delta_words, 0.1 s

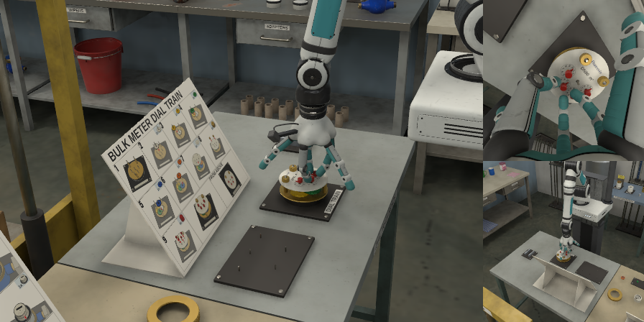R 135 767 1361, 0 100 0, 49 0 87, 25, tips 0 -21 147, 109 -35 132, 12 17 146, -12 17 147, -108 -35 133. Base. Camera 852, -2 47 88, 100 4 0

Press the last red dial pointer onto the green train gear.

R right 1 up 19 open 20t500489500i504498497m507510500r493510500l496498496 B500500500
